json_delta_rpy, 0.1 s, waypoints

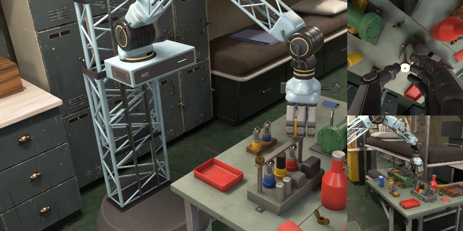R 854 41 168, 0 0 -100, 52 -85 0, 21, tips 0 -23 176, 30 20 177, 0 21 178, -30 18 177. Camera 1500 -961 826, -70 55 -45, 65 76 -9

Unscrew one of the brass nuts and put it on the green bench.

{"arm": {"position": {"x": 1.2, "y": -0.6, "z": -0.7}, "rotation": {"roll": 0.0, "pitch": 0.0, "yaw": 34.4}, "grip": 0.03, "thumb": {"thumb_x": 0.0, "thumb_y": 5.5, "thumb_z": -1.7}, "index": {"index_x": 0.0, "index_y": 0.4, "index_z": -0.2}, "middle": {"middle_x": 0.0, "middle_y": -3.0, "middle_z": -1.0}, "ring": {"ring_x": 0.0, "ring_y": 0.3, "ring_z": 0.2}}}
